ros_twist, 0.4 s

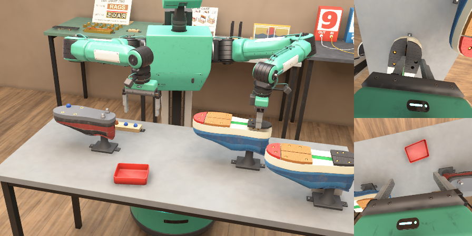R 653 -154 282, 0 -1 -100, -24 -97 0, 110. L 622 304 219, 0 1 -100, 97 -25 0, 42. Base. Camera 1942 -64 907, -89 3 -45, 2 100 2

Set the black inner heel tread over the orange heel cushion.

right_twist: {linear: {x: -0.001, y: 0.000, z: 0.001}, angular: {x: 0.00, y: 0.00, z: 0.00}}
right_gripper: {position: 0.110}
left_twist: {linear: {x: 0.000, y: 0.000, z: 0.015}, angular: {x: 0.00, y: 0.00, z: 0.00}}
left_gripper: {position: 0.035}
cmd_vel: {linear: {x: 0.000, y: 0.000}, angular: {z: 0.000}}
